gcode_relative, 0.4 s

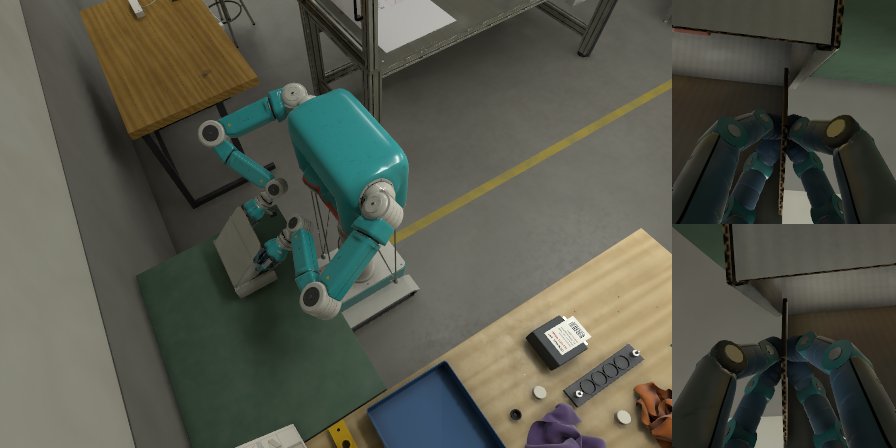R 428 -103 118, 86 -6 -51, 44 61 66, 4, tips 0 -8 124, 9 0 123, 0 9 123, -7 0 123. L 434 98 122, 86 -1 -51, -39 63 -67, 2, tips 0 7 122, 7 0 122, 0 -8 122, -7 0 123. Base. Camera 401 814 1396, -19 -48 -86, -86 50 -9

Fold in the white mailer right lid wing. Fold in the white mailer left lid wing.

T1 G91 G1 X0.0 Y0.0 Z0.0 A0.1 B-0.1 C0.0 S23.9
T1 M100 (thumb) 0.0 -15.0 -0.4
T1 M100 (index) 14.5 0.0 0.5
T1 M100 (middle) 0.0 14.6 0.4
T1 M100 (ring) -14.8 0.0 0.5
T2 G91 G1 X0.0 Y0.0 Z0.0 A0.0 B0.0 C0.0 S0.0
